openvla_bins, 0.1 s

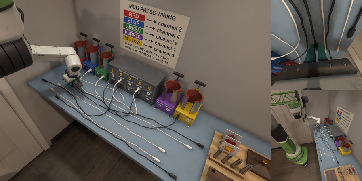R -432 -41 1013, -41 47 78, -57 53 -62, 14. Base. Camera 736, 8 -72 -69

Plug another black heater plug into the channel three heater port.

141 122 117 127 137 136 0 128 128 128
